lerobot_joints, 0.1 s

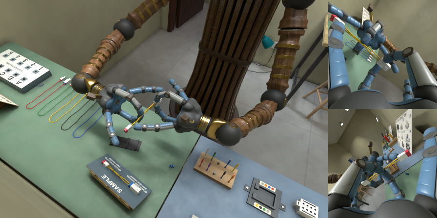R joints 39 55 -68 66 139 -70 93, 805 -57 1020, 1 100 0, 1 0 -100, 0, tips 0 -8 163, 135 0 167, 0 9 163, -140 0 161. L joints 31 33 -47 88 107 -67 111, 730 -54 1020, 6 -100 1, -1 1 100, 15, tips 0 17 162, 128 0 171, -1 -18 163, -132 0 169. Torso joints 292. Base. Camera 1151 198 1577, -57 -29 -77, -51 86 6
{"right_j1.pos": 38.7, "right_j2.pos": 55.4, "right_j3.pos": -67.9, "right_j4.pos": 66.4, "right_j5.pos": 138.6, "right_j6.pos": -70.1, "right_j7.pos": 92.8, "right_grip.pos": 0, "right_thumb_x.pos": 0.0, "right_thumb_y.pos": -8.2, "right_thumb_z.pos": 163.0, "right_index_x.pos": 134.5, "right_index_y.pos": -0.2, "right_index_z.pos": 166.5, "right_middle_x.pos": 0.3, "right_middle_y.pos": 9.0, "right_middle_z.pos": 163.0, "right_ring_x.pos": -139.6, "right_ring_y.pos": -0.1, "right_ring_z.pos": 160.7, "left_j1.pos": 30.6, "left_j2.pos": 33.3, "left_j3.pos": -46.9, "left_j4.pos": 88.4, "left_j5.pos": 107.0, "left_j6.pos": -67.3, "left_j7.pos": 111.1, "left_grip.pos": 8, "left_thumb_x.pos": 0.0, "left_thumb_y.pos": 17.1, "left_thumb_z.pos": 162.3, "left_index_x.pos": 127.8, "left_index_y.pos": 0.0, "left_index_z.pos": 170.5, "left_middle_x.pos": -0.7, "left_middle_y.pos": -17.6, "left_middle_z.pos": 162.6, "left_ring_x.pos": -131.9, "left_ring_y.pos": 0.0, "left_ring_z.pos": 168.5, "t1.pos": 292.4, "forward.pos": 0.0, "left.pos": 0.0, "turn_left.pos": 0.0}

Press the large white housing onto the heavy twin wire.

{"right_j1.pos": 38.7, "right_j2.pos": 55.4, "right_j3.pos": -67.9, "right_j4.pos": 66.4, "right_j5.pos": 138.6, "right_j6.pos": -70.2, "right_j7.pos": 92.8, "right_grip.pos": 0, "right_thumb_x.pos": 0.0, "right_thumb_y.pos": -4.0, "right_thumb_z.pos": 159.3, "right_index_x.pos": 134.1, "right_index_y.pos": -0.2, "right_index_z.pos": 166.9, "right_middle_x.pos": 0.2, "right_middle_y.pos": 1.0, "right_middle_z.pos": 157.0, "right_ring_x.pos": -140.2, "right_ring_y.pos": -0.1, "right_ring_z.pos": 160.2, "left_j1.pos": 30.7, "left_j2.pos": 33.7, "left_j3.pos": -46.7, "left_j4.pos": 87.6, "left_j5.pos": 107.7, "left_j6.pos": -68.4, "left_j7.pos": 110.6, "left_grip.pos": 0, "left_thumb_x.pos": 0.0, "left_thumb_y.pos": 15.0, "left_thumb_z.pos": 160.7, "left_index_x.pos": 126.5, "left_index_y.pos": 0.0, "left_index_z.pos": 171.2, "left_middle_x.pos": -0.1, "left_middle_y.pos": -13.7, "left_middle_z.pos": 160.4, "left_ring_x.pos": -128.5, "left_ring_y.pos": 0.0, "left_ring_z.pos": 170.9, "t1.pos": 292.4, "forward.pos": 0.0, "left.pos": 0.0, "turn_left.pos": 0.0}
